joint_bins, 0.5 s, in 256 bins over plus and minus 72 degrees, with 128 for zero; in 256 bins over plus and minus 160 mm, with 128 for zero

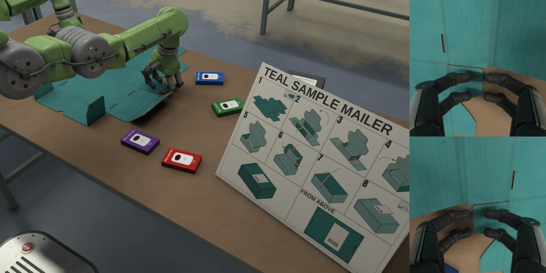R joints 4 29 34 26 159 108 52, 633 -173 787, 0 24 -97, 2 97 24, 20, tips 18 -18 131, 18 18 131, -18 18 131, -18 -19 131. L joints 5 33 29 25 49 -108 -62, 639 185 788, -1 -24 -97, 2 97 -24, 20, tips 18 18 131, 18 -18 131, -18 -18 131, -18 18 130. Torso joints 686. Base. Camera -156 -833 1494, 63 39 -67, 53 -85 0

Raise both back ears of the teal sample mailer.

126 130 125 128 129 125 131 41 128 128 128 128 128 128 128 128 128 128 128 128 126 129 126 127 127 131 128 41 128 128 128 128 128 128 128 128 128 128 128 128 128 128 128 128
